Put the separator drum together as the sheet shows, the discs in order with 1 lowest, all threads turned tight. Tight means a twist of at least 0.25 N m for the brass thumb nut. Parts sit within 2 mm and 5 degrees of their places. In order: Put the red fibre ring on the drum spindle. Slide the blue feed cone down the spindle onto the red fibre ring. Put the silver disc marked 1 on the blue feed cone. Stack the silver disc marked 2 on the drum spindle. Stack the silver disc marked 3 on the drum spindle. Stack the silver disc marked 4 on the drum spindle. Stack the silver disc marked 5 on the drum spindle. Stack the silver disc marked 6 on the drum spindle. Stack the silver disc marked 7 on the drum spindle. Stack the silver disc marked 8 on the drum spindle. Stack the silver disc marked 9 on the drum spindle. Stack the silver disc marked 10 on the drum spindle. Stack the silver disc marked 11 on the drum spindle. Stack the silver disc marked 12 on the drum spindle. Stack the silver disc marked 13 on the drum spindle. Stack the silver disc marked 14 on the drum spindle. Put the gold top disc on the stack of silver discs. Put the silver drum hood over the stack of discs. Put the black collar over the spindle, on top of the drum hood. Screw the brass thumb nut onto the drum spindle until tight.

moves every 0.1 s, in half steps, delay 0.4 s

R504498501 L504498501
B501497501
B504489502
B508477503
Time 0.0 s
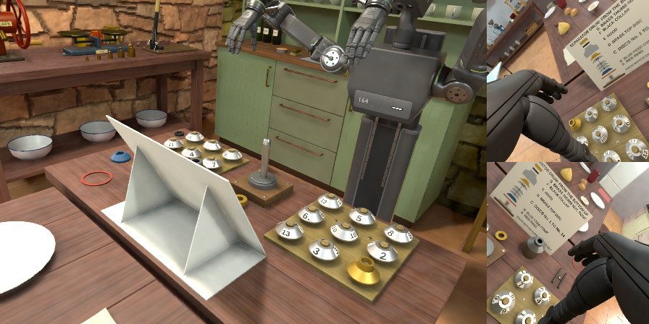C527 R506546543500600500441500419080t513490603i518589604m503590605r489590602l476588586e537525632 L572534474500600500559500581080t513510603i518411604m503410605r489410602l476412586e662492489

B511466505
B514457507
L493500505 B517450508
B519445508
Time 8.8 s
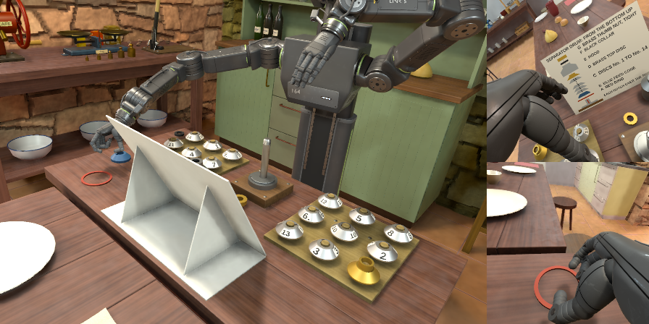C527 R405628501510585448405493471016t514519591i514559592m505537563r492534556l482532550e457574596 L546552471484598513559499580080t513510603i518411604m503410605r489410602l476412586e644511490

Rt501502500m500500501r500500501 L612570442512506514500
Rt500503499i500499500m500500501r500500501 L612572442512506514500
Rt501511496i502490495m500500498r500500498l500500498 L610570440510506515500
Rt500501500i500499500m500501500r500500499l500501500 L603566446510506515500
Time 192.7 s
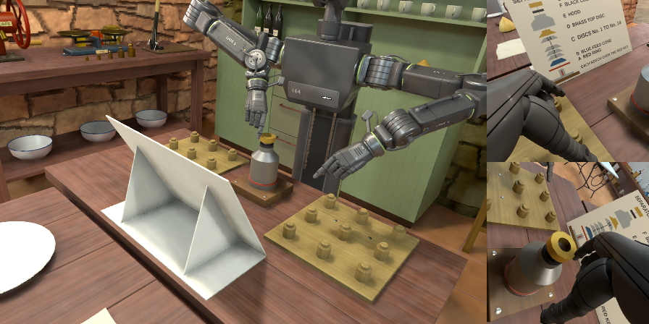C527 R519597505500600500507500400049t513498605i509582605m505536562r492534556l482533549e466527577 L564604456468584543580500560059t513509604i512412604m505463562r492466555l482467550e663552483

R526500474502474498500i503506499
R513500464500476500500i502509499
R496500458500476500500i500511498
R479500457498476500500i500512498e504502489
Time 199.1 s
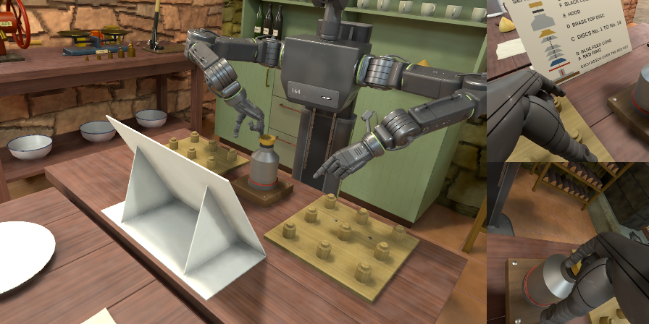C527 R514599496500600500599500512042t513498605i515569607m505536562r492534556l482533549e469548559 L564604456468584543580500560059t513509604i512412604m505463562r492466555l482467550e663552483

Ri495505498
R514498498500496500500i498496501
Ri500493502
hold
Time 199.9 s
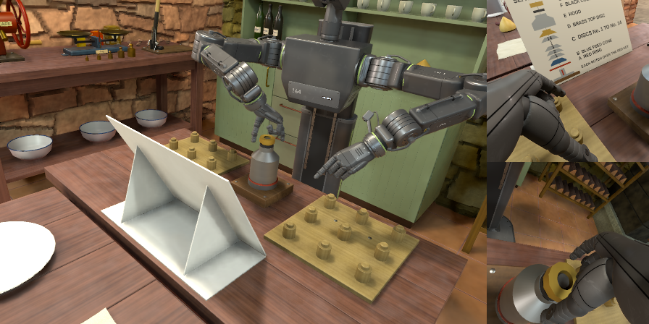C527 R525599491500600500598500521049t513498605i512583605m505536562r492534556l482533549e475548551 L564604456468584543580500560059t513509604i512412604m505463562r492466555l482467550e663552483

Rt500511500i500489500
Rt500511500i500489500
Rt500510500i500488500
Rt500508500i500501500
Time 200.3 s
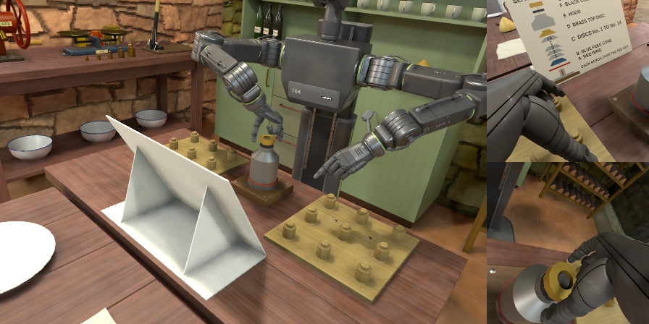C527 R525599491500600500598500521041t513502605i513575606m505536562r492534556l482533549e475548551 L564604456468584543580500560059t513509604i512412604m505463562r492466555l482467550e663552483

R498498502t500503499i501494499
Rt500515497i502481496m500500498r500500498l501500499
Rt502526493i504469491m500500497l501500498
Rt502529491i504466489r500500497
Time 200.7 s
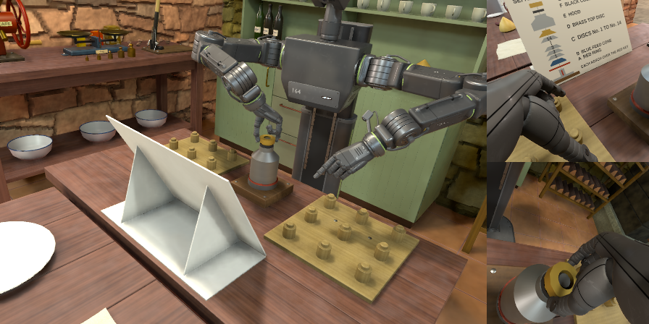C527 R525599491500600500598500521027t513512605i512567606m505536562r492534556l482533549e475548551 L564604456468584543580500560059t513509604i512412604m505463562r492466555l482467550e663552483

R499498504498506500500t502532490i505465488m500500497l500500498
R499498504498540500500r500500498l500500498
R498498502498578500500t501531490m500500497r500500498e463480548
R498498502500610500500r500500498l500500498
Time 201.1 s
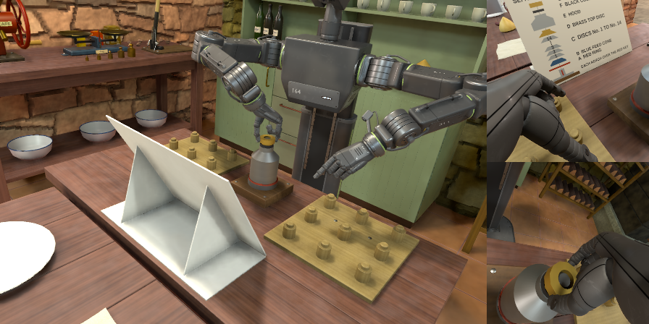C527 R525599491500600501598500521024t514514604i513565605m505536560r492534554l482533548e475548551 L564604456468584543580500560059t513509604i512412604m505463562r492466555l482467550e663552483

R498498500500626500500e466434568
R498498500498632498500t510531490i505467488m500500498r500500498l500501498
R498498500498630498500e517372544
R496496503497610496500t517530491m500500498r500500498
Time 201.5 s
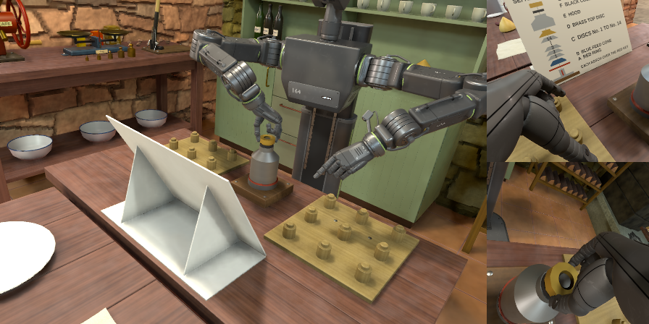C527 R525599492499600500600501498023t509515604i512564605m505536557r492534552l482533546e471546557 L564604456468584543580500560059t513509604i512412604m505463562r492466555l482467550e663552483

R497496505497586496500t520530491m500501498r500501498l500501499
R497496505498566498500t524530490e577380498
R497496505498556500500t527531490i499469488e605374486
R494496503498552500500e634372479
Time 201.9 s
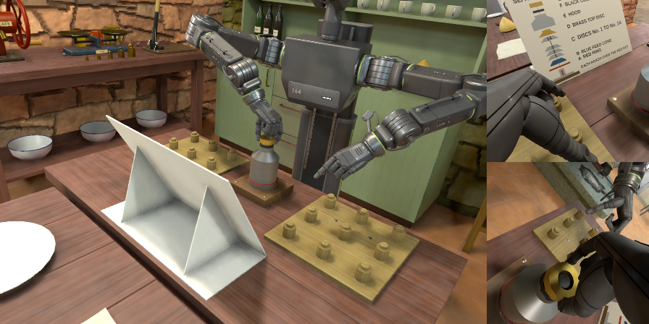C527 R526600491498600501576502435020t499517603i518563605m505536555r492534549l482534544e471530565 L564604456468584543580500560059t513509604i512412604m505463562r492466555l482467550e663552483

R493496507500556502500t529531490r499501499e611404483
R498498510502564500500t515528492i503470489e541466492
R504496512502574500500t513524494i505473491e481520497
R504494510498584500500t515520495i504474491e454552491
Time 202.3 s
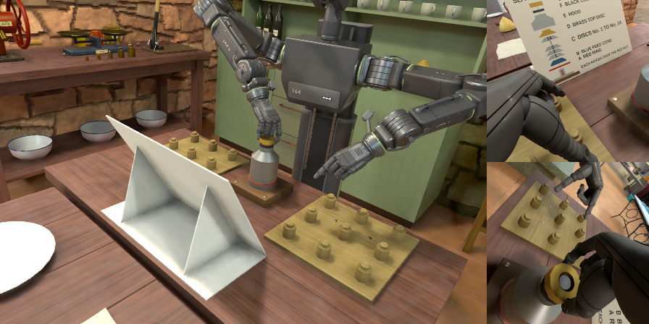C527 R525600491500600500546500411019t498518602i514561605m505537553r492535548l482535543e484512564 L564604456468584543580500560059t513509604i512412604m505463562r492466555l482467550e663552483

R503496508496600501500t516518496i500474491
R505496507498616502500t518519495i499471489
R505494507498628502500t519519495i499470488e531536437
R511492508498626502500t519520495i505469488e536540432
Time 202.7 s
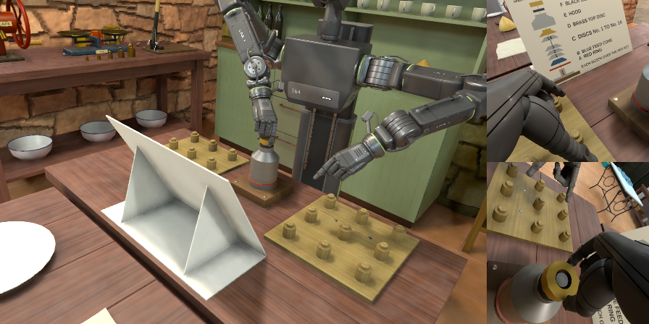C527 R524600491500600501513501401013t496524601i518562605m505537553r491536547l482535543e486510563 L564605455468584543580500560059t513509604i512412604m505463562r492466555l482467550e663552483

R516494510498594502500t518511499i502474491e530534445
R518494509t517506501i498477492e523520464
R518496509500524502500t518498504i502483495r500501499
Rt516492505i502489497
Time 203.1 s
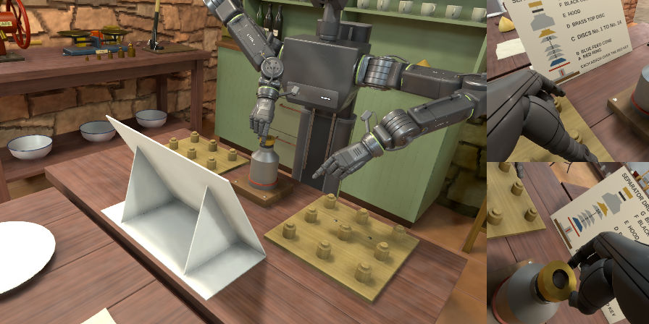C527 R523600491501600500459501409001t496534598i518557605m505537553r491536547l482535543e488515556 L563604456468585543580500560059t513509604i512412604m505463562r492466555l482467550e663552483

Rt516488506i502492498
Rt515486507i501494499
R521496503502498500500t511486506i501495499m500500501r500500501
R521496503502484500500t509480507i499503501m500500503l500500501
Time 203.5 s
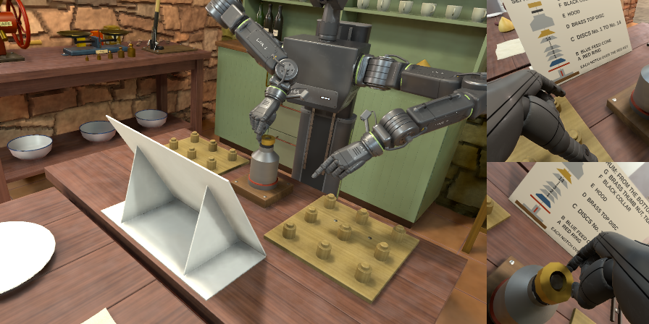C527 R522599492500600499432500426000t497540597i513555605m505537553r491536547l482535543e489518553 L563604456468585543580500560059t513509604i512412604m505463562r492466555l482467550e663552483

R521496503500472500500t510467509i499517502m500499506r500498505l501498504
R521496503500474502500t512460508i500525500m500499507r500497506l501498506
R519498503500482502500t513456506i501523498m500500504r500498506l500499503
Rt517449502i501513498m500500504l500500501
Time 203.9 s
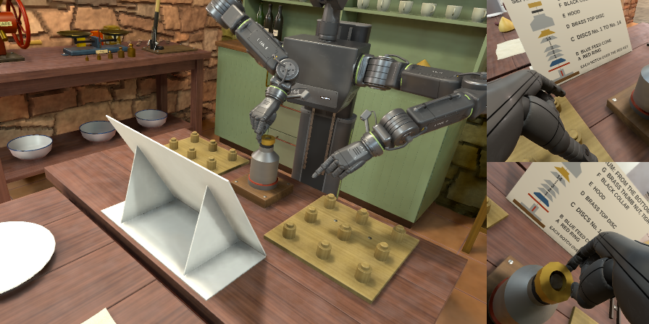C527 R523599492500600500434500425000t496539597i513557606m505537554r491536547l482535543e489518553 L563604456468585543580500560059t513509604i512412604m505463562r492466555l482467550e663552483

Rt522444499l500500501
Rt526439495r500500502l501499502
Rt530437491
Rt530435488l500500501
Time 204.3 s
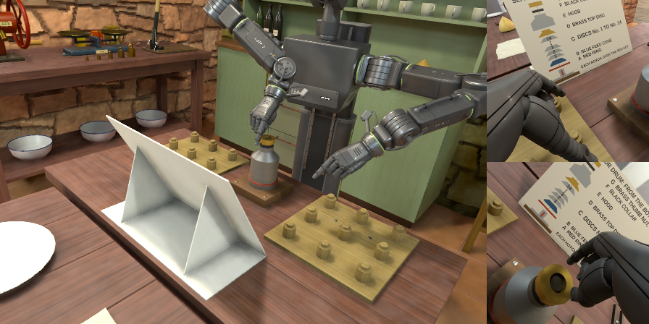C527 R523599490499600500443499418015t493533600i513584605m505536560r491533554l482533548e487518554 L563605456468584543580500560059t513509604i512412604m505463562r492466555l482467550e664552483

R525502516t531435486
R527488516t532437485
R527470520t534437484
R521446531
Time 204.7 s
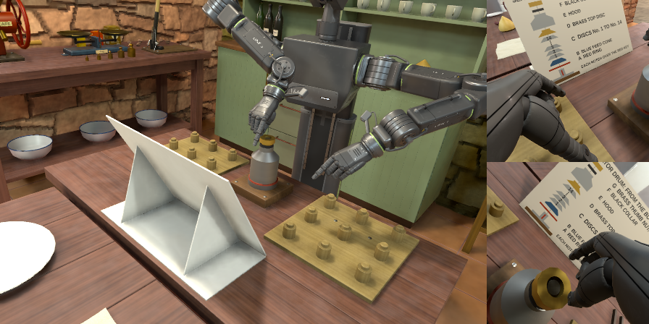C527 R522598490499600500444499417021t495527602i513585605m505536562r492533556l482533550e487517555 L563605455468585543580500560059t513509604i512412604m505463562r492466555l482467550e664552483

R498424537t507494498e487462549
R467422550t489519510e473458573
R457428563t486520510
R466448558t491513505
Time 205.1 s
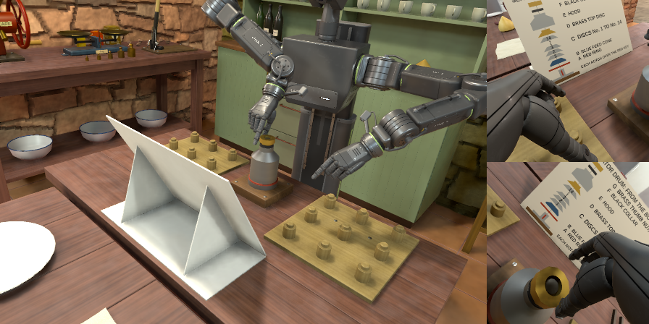C527 R525596492500600500444500417073t522474596i513585605m505536562r492533556l482533550e487516556 L564604456468585543580500560059t513509604i512412604m505463562r492466555l482467550e664552483

Rt496507502
Rt498503501
hold
hold
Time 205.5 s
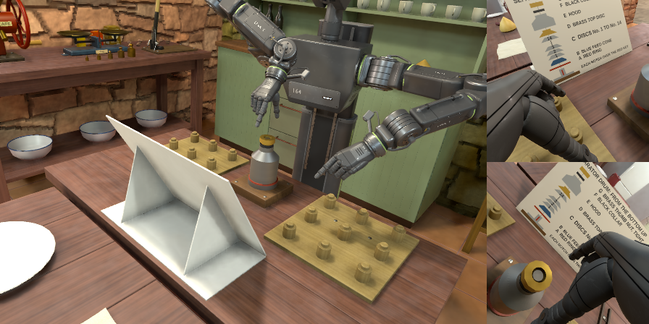C527 R520583500500600500443500418058t515490604i513585605m505536562r492533556l482533550e483510568 L564604456468584543580500560059t513509604i512412604m505463562r492466555l482467550e663552483

hold
hold
hold
hold
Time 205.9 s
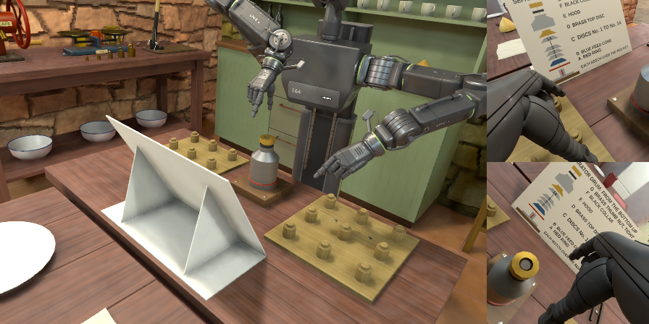C527 R520582502500600500443500418055t513493604i513585605m505536562r492533556l482533550e482509570 L564604456468584543580500560059t513509604i512412604m505463562r492466555l482467550e663552483

hold
hold
hold
hold
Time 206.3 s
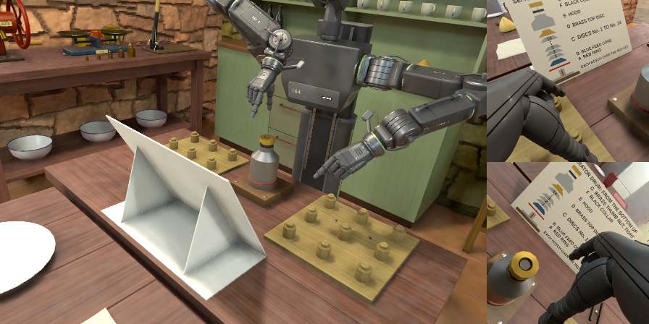C527 R520582502500600500443500418055t513493604i513585605m505536562r492533556l482533550e482509570 L564604456468584543580500560059t513509604i512412604m505463562r492466555l482467550e663552483

hold
hold
hold
hold
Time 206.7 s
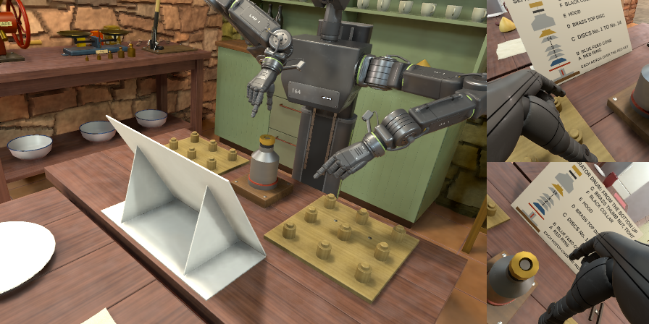C527 R520582502500600500443500418055t513493604i513585605m505536562r492533556l482533550e482509570 L564604456468584543580500560059t513509604i512412604m505463562r492466555l482467550e663552483

hold
hold
hold
hold
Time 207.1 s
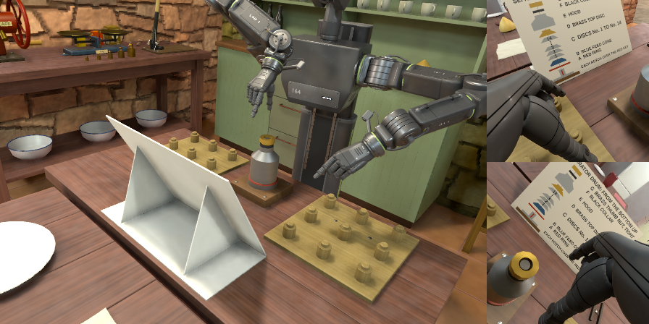C527 R520582502500600500443500418055t513493604i513585605m505536562r492533556l482533550e482509570 L564604456468584543580500560059t513509604i512412604m505463562r492466555l482467550e663552483

done
